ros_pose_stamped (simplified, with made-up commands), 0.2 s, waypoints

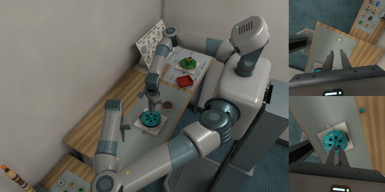R 454 9 108, 0 -1 -100, 85 -52 0, 15. L 485 312 181, 0 0 -100, 87 50 0, 27. Base. Camera 84 754 1139, 33 -59 -73, -87 -49 -1
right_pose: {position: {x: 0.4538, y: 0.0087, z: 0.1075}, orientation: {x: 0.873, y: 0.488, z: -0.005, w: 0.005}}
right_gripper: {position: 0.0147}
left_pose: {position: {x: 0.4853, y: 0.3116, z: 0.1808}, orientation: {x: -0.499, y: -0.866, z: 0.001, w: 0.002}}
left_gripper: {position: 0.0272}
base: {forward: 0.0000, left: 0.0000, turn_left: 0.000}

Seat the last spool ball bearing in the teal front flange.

right_pose: {position: {x: 0.4518, y: 0.0248, z: 0.0966}, orientation: {x: 0.867, y: 0.499, z: -0.002, w: 0.000}}
right_gripper: {position: 0.0001}
left_pose: {position: {x: 0.4853, y: 0.3106, z: 0.1811}, orientation: {x: -0.499, y: -0.866, z: 0.001, w: 0.001}}
